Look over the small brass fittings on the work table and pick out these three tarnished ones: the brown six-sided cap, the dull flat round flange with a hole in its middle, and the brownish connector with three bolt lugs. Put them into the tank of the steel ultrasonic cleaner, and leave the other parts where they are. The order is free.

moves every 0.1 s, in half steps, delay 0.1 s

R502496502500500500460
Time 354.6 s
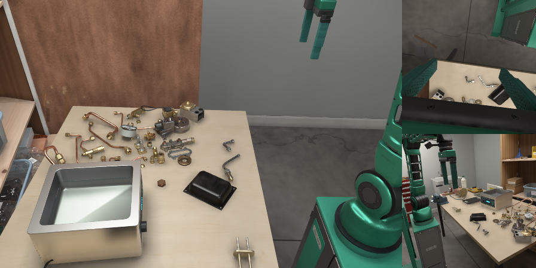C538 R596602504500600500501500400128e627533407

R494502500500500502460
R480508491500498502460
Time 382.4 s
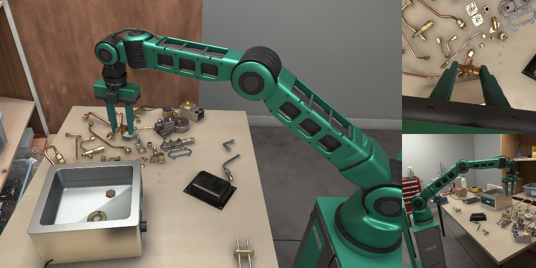C538 R443660456501600500598499480045e542583424

R470486389
R470490389
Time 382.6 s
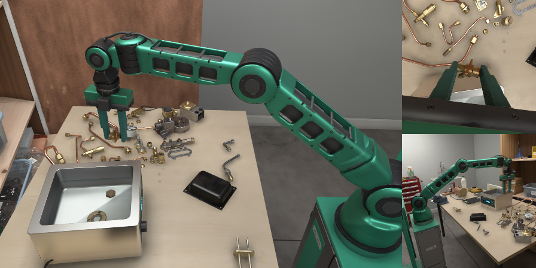C538 R439658445500600500598500480045e541582418

R470496385500500500500
R472504389
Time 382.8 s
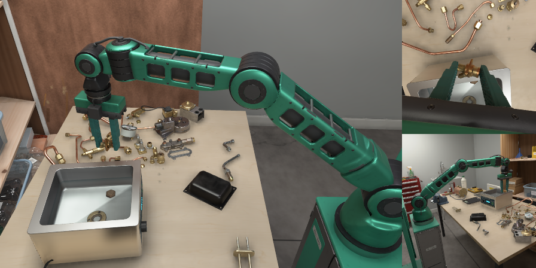C538 R436657433500600500598500480045e540582413

R474518395
R474534395
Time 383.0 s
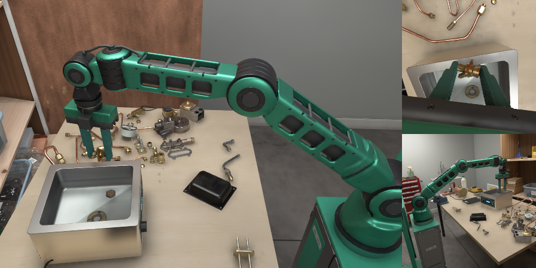C538 R433658422500600500598500480045e537583407

R479558415
R483580433
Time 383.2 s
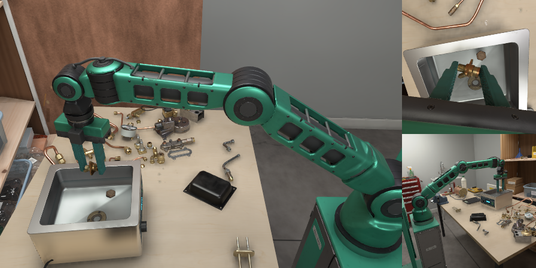C538 R430663411500600500598500480045e535586402

R493590466
R501588486
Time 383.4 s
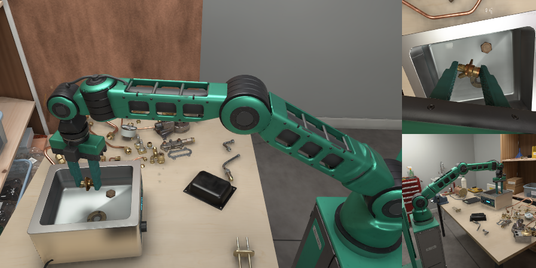C538 R428672405501600500598499480045e533589398

R504578500
R504562500
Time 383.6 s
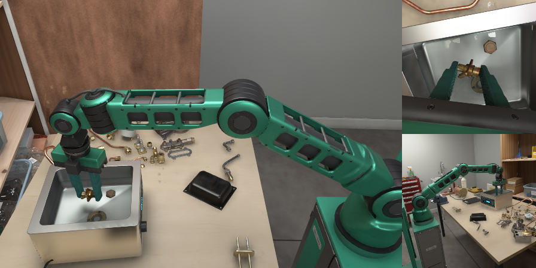C538 R427681405500600500598500480045e531591397

R504542500
R504526500500500502515
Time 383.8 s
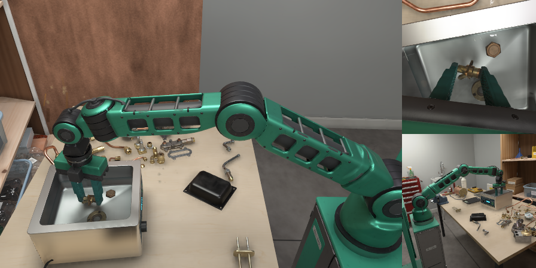C538 R427687405500600500598500480045e531593397

R504510500
hold
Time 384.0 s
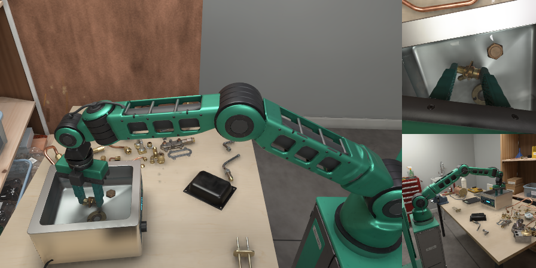C538 R427690405500600500598500480045e530594397

hold
hold
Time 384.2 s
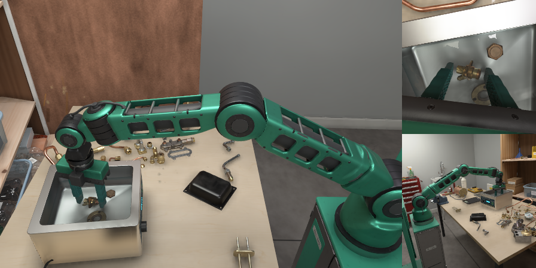C538 R427690405500600500598500480060e530593397

hold
R504484500
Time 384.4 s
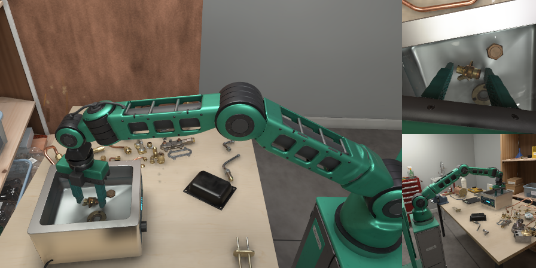C538 R427690405500600500598500480060e530593397

R504468500
R504444498
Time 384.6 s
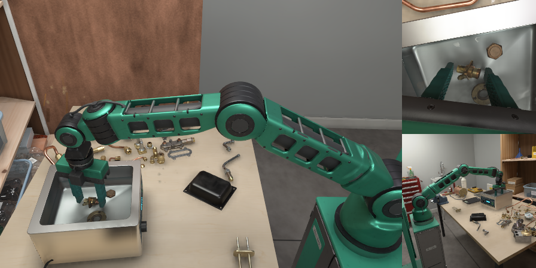C538 R427688405500600500598500480060e531593397

R506428498
R508408498
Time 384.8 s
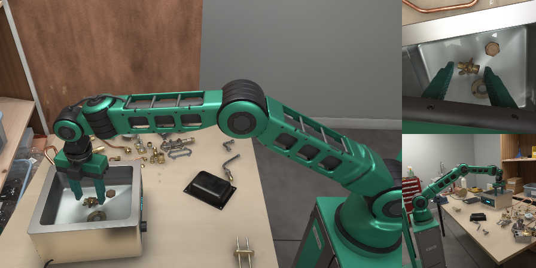C538 R427682405499600500598501480060e531591397

R512398500500500498500
R524394499
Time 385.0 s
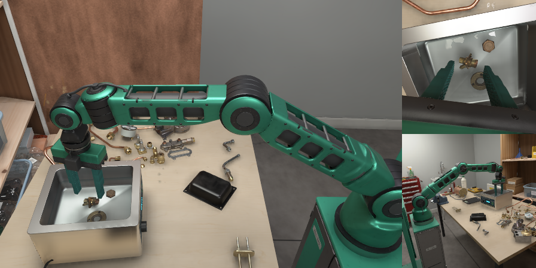C538 R428672404499600500598501480060e533589397

R536402497
R554408496
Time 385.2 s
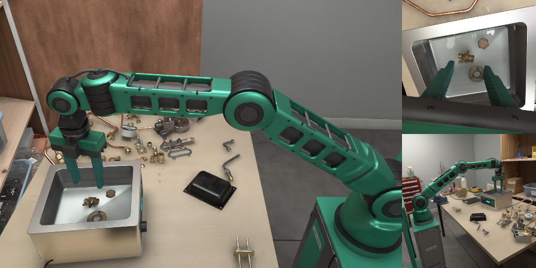C538 R430662404500600500598500480060e534586398

R564424497
R566442495
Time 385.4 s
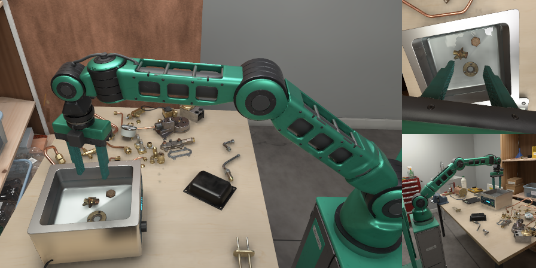C538 R436653404500600500598500480060e539579397

R560462494
R548480496
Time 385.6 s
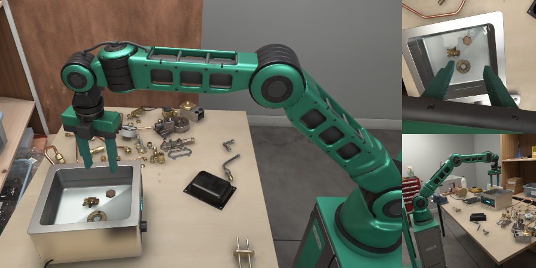C538 R441649404500600500598500480060e546570397

R534488499
R518494499
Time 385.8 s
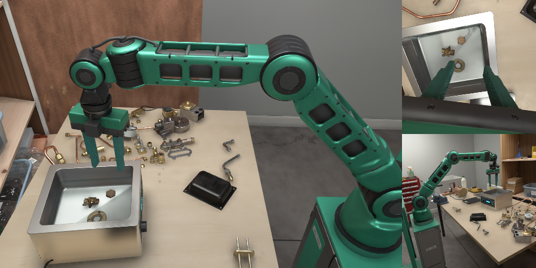C538 R446647403500600500598500480060e551565396

hold
hold
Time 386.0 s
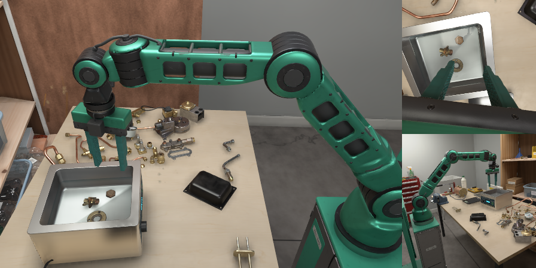C538 R447646403500600500598500480060e552564396

hold
hold
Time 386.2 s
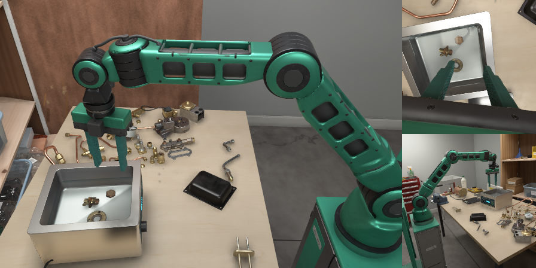C538 R447646403500600500598500480060e552564396

hold
hold
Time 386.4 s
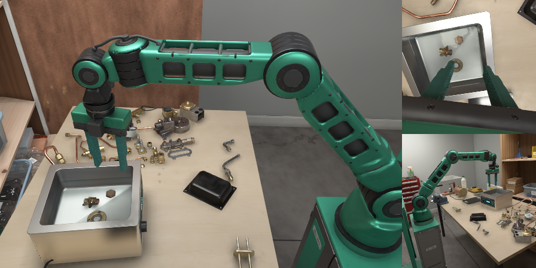C538 R447646403500600500598500480060e552564396

hold
hold
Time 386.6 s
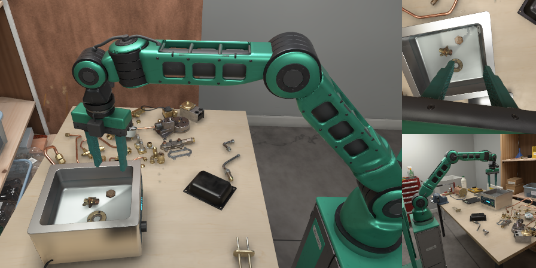C538 R447646403500600500598500480060e552564396

hold
hold
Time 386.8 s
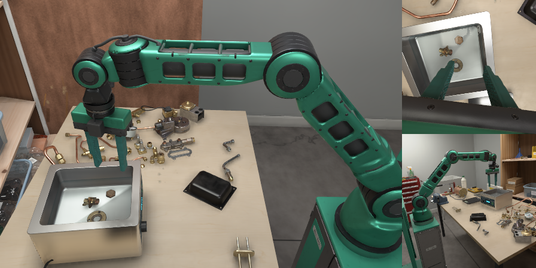C538 R447646403500600500598500480060e552564396

hold
hold
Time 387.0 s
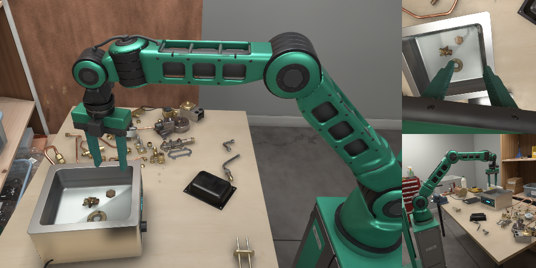C538 R447646403500600500598500480060e552564396

hold
hold
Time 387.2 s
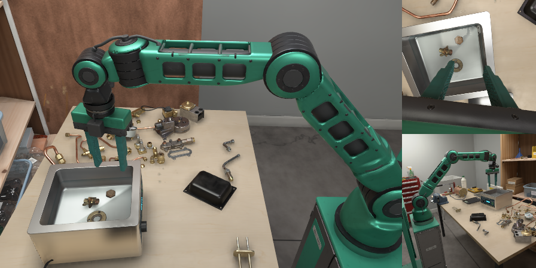C538 R447646403500600500598500480060e552564396

hold
hold
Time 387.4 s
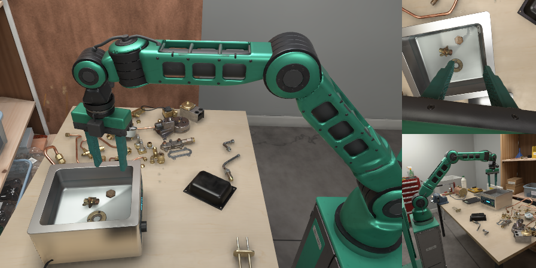C538 R447646403500600500598500480060e552564396

done
